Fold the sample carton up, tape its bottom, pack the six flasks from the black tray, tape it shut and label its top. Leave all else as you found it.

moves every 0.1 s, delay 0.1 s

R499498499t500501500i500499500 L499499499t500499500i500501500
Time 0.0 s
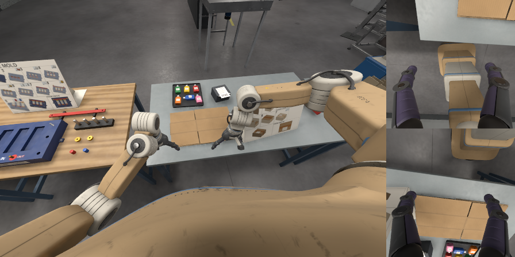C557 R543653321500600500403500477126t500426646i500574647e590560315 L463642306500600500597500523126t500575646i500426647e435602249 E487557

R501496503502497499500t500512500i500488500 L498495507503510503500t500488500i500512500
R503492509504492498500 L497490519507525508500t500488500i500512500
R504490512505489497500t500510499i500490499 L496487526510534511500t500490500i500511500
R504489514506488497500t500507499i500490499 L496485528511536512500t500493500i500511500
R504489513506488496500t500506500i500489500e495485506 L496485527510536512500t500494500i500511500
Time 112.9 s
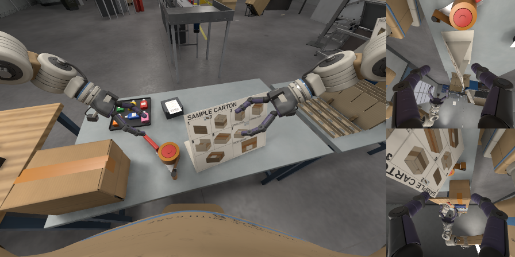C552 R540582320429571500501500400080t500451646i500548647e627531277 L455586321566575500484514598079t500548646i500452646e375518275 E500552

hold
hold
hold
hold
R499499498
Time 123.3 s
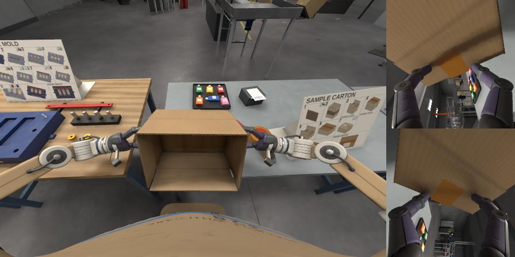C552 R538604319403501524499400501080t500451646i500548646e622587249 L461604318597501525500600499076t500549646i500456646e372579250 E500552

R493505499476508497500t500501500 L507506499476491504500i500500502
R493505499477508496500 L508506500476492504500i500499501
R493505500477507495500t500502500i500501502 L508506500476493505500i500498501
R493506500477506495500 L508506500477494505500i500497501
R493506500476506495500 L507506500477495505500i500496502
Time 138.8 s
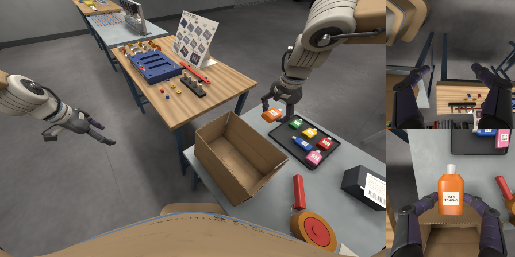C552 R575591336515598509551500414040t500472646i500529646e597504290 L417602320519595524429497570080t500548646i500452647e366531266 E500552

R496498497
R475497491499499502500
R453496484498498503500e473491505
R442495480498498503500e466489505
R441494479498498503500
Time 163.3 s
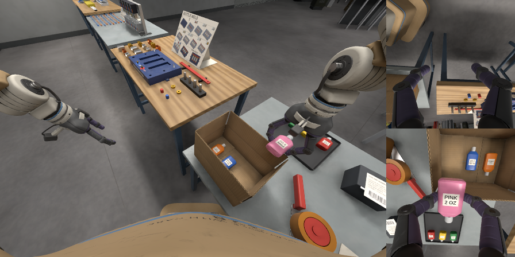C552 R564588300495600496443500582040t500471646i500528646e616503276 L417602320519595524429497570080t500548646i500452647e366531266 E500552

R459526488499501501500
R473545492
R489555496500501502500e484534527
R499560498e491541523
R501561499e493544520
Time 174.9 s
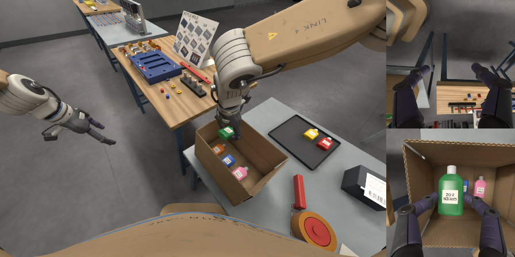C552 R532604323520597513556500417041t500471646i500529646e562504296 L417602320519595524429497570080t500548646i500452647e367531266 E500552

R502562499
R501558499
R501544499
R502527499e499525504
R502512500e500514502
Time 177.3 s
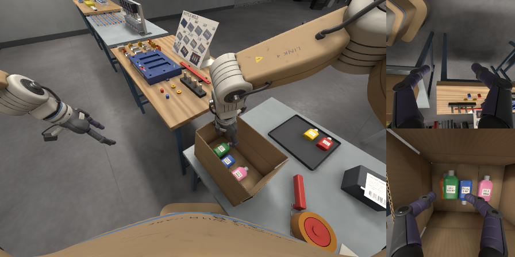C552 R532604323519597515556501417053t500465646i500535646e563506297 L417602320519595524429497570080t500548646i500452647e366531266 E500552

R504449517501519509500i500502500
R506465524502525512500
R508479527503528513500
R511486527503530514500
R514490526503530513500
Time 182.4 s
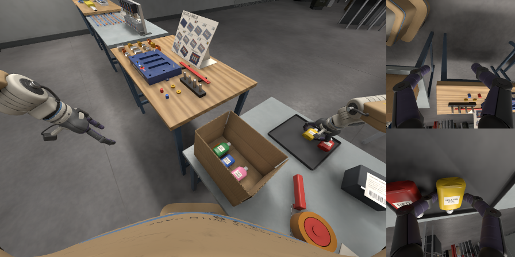C552 R658642350520593532447483583045t500469646i500531647e619554284 L416602320519595524429497570080t500548646i500452647e366531266 E500552

Ri500495499
Rt500507498i500488497
Rt500512496i500481494
Rt500513496i500481494
Rt500514497i500480495
hold
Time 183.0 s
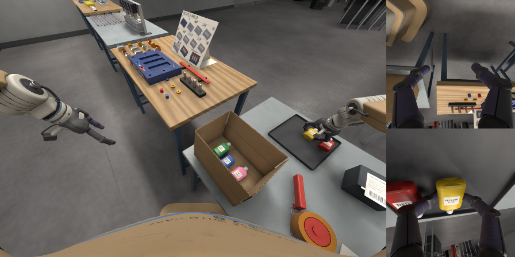C552 R658643350520593532447483583041t500471645i500529646e619554284 L416602320519595524429497570080t500548646i500452647e366531266 E500552

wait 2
R499495498
R498480498
R494464497e516471490
R480457492499500501500
R466461486498500501500
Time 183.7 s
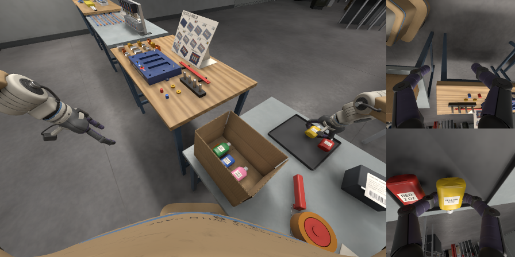C552 R657635350520593532447483583041t500471646i500529646e623547280 L416602320519595524429497570080t500548646i500452647e365531266 E500552

R455466484497499501500
R449470483496499501500
R447471482496499502500
R447471481495500502500
R447472481495500502500e492480509
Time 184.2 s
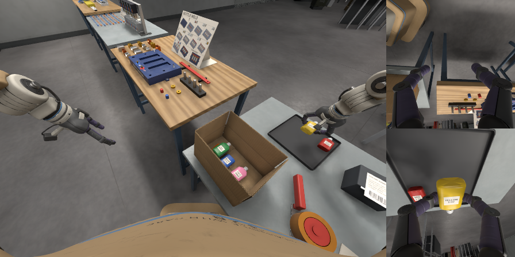C552 R631616341518594528446486583041t500471646i500529646e631535272 L416602320519595524429497570080t500548646i500452647e366531266 E500552

R447472482496499502500e487469513
R446471482495499501500e482464516
R446471481495500501500e477461517
R446472481495500502500e472456515
R447472481495500502500e469457513
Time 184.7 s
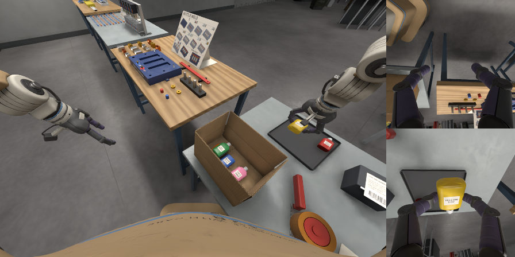C552 R606603333517596523446490583041t500471646i500529646e625521277 L416602320519595524429497570080t500548646i500452647e366531266 E500552

R448471481495500502500e467463512
R451473482495499501500e467469511
R469483488e478481507
R489494495498500501500e491493503
hold
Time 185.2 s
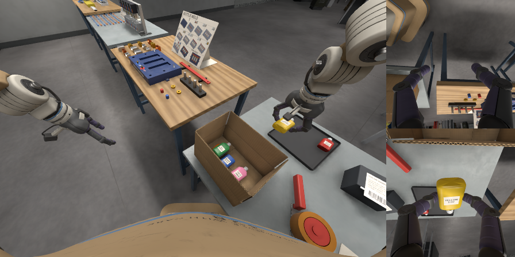C552 R581590324515597517445494583041t500471646i500529646e610503282 L417602320519595524429497570080t500548646i500452647e366531266 E500552

hold
R500499499
hold
R486497495499500501500
R463495487498500501500
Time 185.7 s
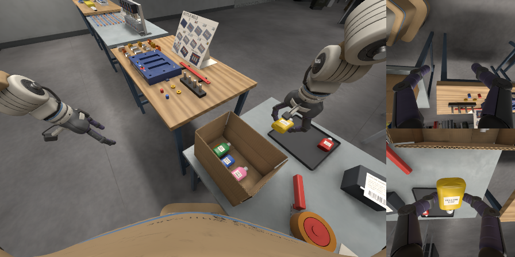C552 R581590324514598516445495583041t500471646i500529646e610503282 L417602320519595524429497570080t500548646i500452647e366531266 E500552

R446494481497499501500e460483513
R440494479496499501500e453481512
R442499479496499501500e455490514
R447508481496499502500e458502516
R459525485
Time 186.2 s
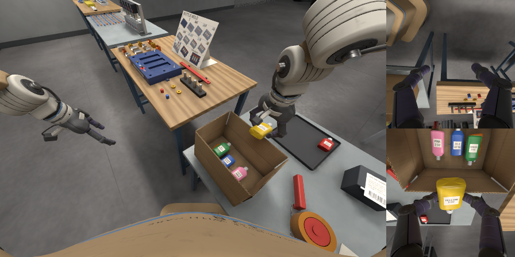C552 R555589315513599511444498583041t500471646i500529646e591496288 L417602320519595524429497570080t500548646i500452647e366531266 E500552

R480545492498500502500
R495557497
R501560499
R502561499
R501559499e495552516
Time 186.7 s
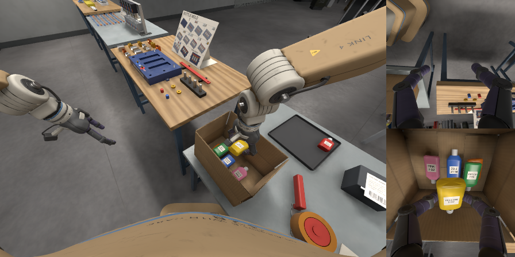C552 R543613311512599507444501583041t500471646i500529646e579512299 L417602320519595524429497570080t500548646i500452647e366531266 E500552

R501549499e500551511
R502535498e503538506
R503519499e502521502
R502507499
Rt500507498i500490498
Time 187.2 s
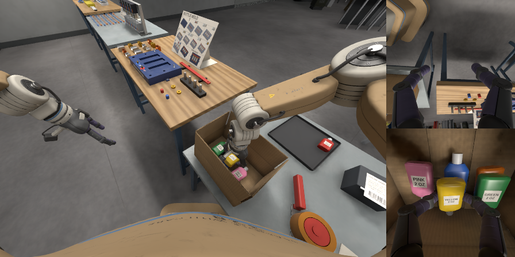C552 R543636311511599507444500583041t500471646i500528646e578533304 L417602320519595524429497570080t500548646i500452647e366531266 E500552

Rt500501500i500500501
Rt500498500i500503500
Rt500496500i500504500
Rt500495500i500505500
Rt500496500
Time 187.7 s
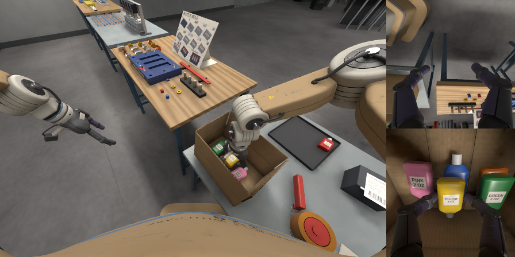C552 R544636311511599508444500583046t500468646i500531646e578534304 L417602320519595524429497570080t500548646i500452647e366531266 E500552

hold
hold
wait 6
R503499499
hold
hold
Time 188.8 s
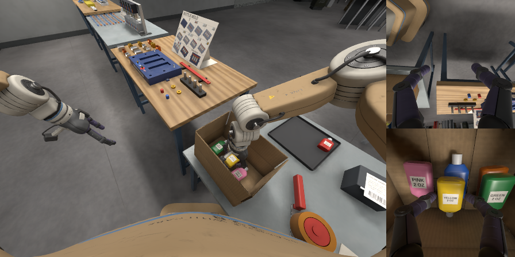C552 R544636311511599508444500583054t500464646i500535647e578534304 L417602320519595524429497570080t500548646i500452647e366531266 E500552

hold
R501483499
R501464499
R501447499
R501436499e507454488
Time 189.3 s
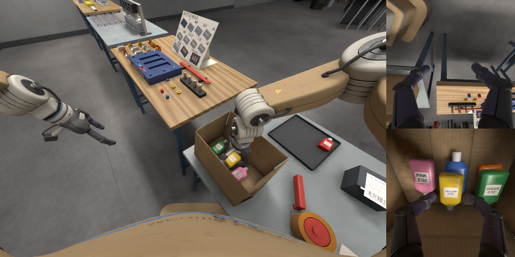C552 R544629311511599508444500583054t500464646i500535647e580529303 L417602320519595524429497570080t500548646i500452647e366531266 E500552

R501432499e504444481
R501430500500498499500t500498500i500502500e504445477
R502439509500490500500e508458478
R504450519500481502500e512471481
R506467527501473502500e513484487
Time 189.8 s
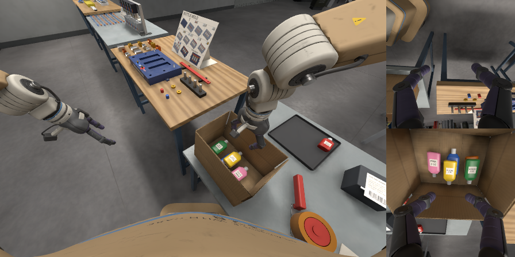C552 R545592314509599510436498576057t500463646i500536647e586500292 L417602320519595524429497570080t500548646i500452647e366531266 E500552

R508481531502469502500e512494492
R511489532503468502500
R514492530505468501500
R519494527506468499500
R524495526507469497500
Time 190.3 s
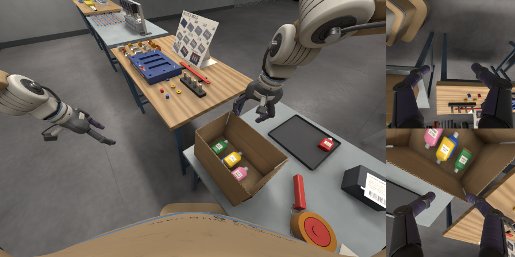C552 R550584331498598517405493529057t500462646i500537647e594499288 L417602320519595524429497570080t500548646i500452647e366531266 E500552

R529497525507469496500
R533500523507468495500
R538504520508469493500
R542506517508470491500e524514495
R547508514508470489500e527519494
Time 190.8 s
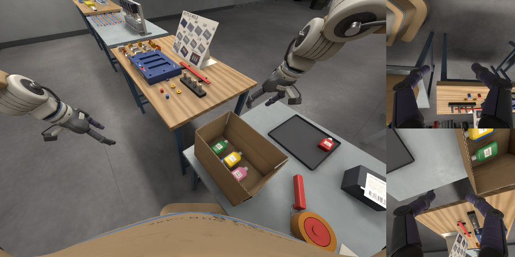C552 R566585345494596527404503471057t500462646i500537647e606503284 L417602320519595524429497570080t500548646i500452647e366531266 E500552

R550511511507471488500e528522493
R552514508506472487500e527524492
R556516505504472485500e525523490
R557518502503472483500e522522489
R558520501503472483500e522524488
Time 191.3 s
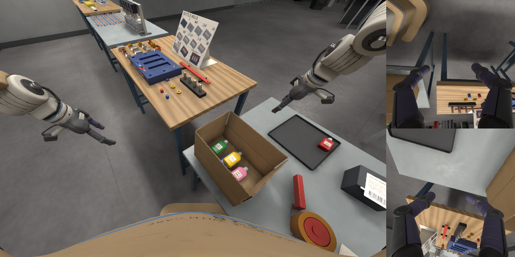C552 R591591350499594534431524431057t500462646i500537647e618512280 L416602320519595524429497570080t500548646i500452647e366531266 E500552

R558521498501473483500e519523489
R559522495499473481500e516522489
R558522492497474481500e513522491
R557522490496474481500e511521492
R558522488494474481500e508518494
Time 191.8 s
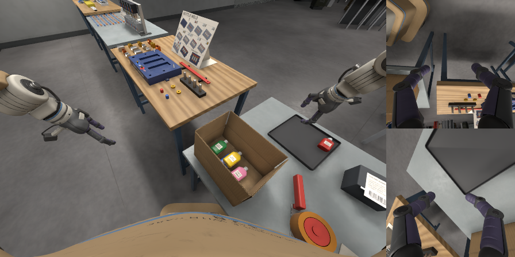C552 R624603349511593536484537409057t500462646i500537647e628524273 L416602320519595524429497570080t500548646i500452647e366531266 E500552

R556521485492475481500e506517495
R554521482490475481500e504515497
R553520479489475482500e503513499
R552519478487476482500e502512498
R546517479488478483500e502513500
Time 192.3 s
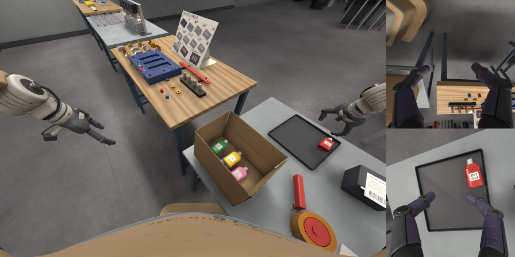C552 R655616341526592529538518409057t500462646i500537647e632533269 L416602320519595524429497570080t500548646i500452647e366531266 E500552

R528510487493486489500
R510502495
hold
hold
hold
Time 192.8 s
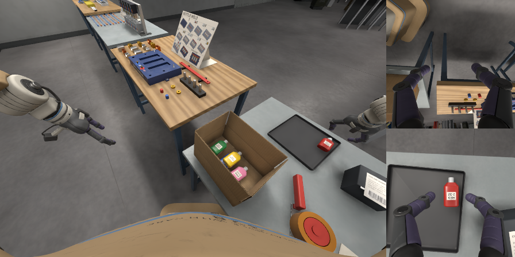C552 R668621335535590525558500419057t500462646i500537647e633536268 L416602320519595524429496570080t500548646i500452647e365531266 E500552

hold
R497498499
hold
R498498500
hold
hold
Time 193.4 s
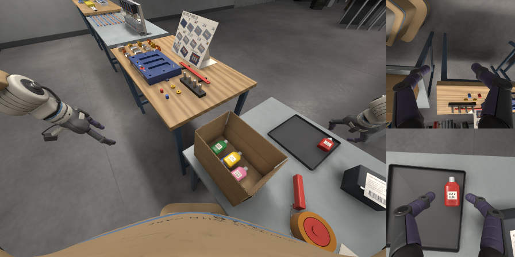C552 R668621336535590526558500419057t500462646i500537647e633536268 L416602320519595524429497570080t500548646i500452647e366531266 E500552

R500518496500498500500
R500537494500496499500
R501541494500496499500
R500533497
R498522500
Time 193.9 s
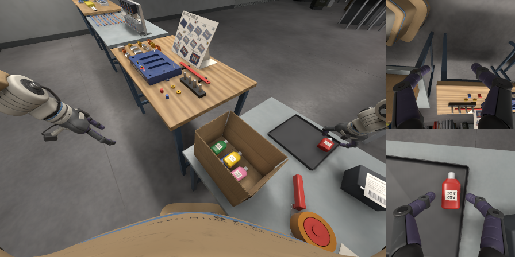C552 R668633334535590526561499421058t500462646i500537647e632542270 L416602320519595524429497570080t500548646i500452647e366531266 E500552

R496514501
R496509502
R496507502
R498504501
R499502500t500505500i500495500
